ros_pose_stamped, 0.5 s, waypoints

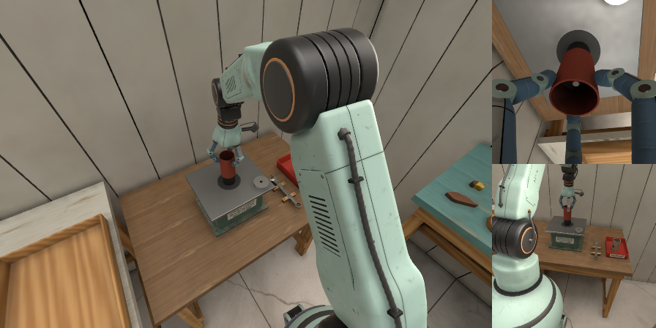R 542 -35 286, 7 5 -100, -76 65 -2, 48, tips 0 -31 146, 28 17 146, -29 16 146. Base. Camera 43 171 820, 60 -34 -73, -49 -87 0
pose: {position: {x: 0.5424, y: -0.0351, z: 0.2857}, orientation: {x: -0.416, y: 0.909, z: 0.007, w: 0.042}}
gripper: {position: 0.0482}
thumb: {thumb_x: 0.0000, thumb_y: -0.0307, thumb_z: 0.1463}
index: {index_x: 0.0279, index_y: 0.0173, index_z: 0.1464}
middle: {middle_x: -0.0287, middle_y: 0.0158, middle_z: 0.1462}
base: {forward: 0.0000, left: 0.0000, turn_left: 0.000}

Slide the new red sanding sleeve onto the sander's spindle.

pose: {position: {x: 0.5420, y: -0.0357, z: 0.2409}, orientation: {x: -0.416, y: 0.908, z: 0.006, w: 0.043}}
gripper: {position: 0.0335}
thumb: {thumb_x: 0.0000, thumb_y: -0.0228, thumb_z: 0.1438}
index: {index_x: 0.0179, index_y: 0.0103, index_z: 0.1434}
middle: {middle_x: -0.0172, middle_y: 0.0102, middle_z: 0.1429}
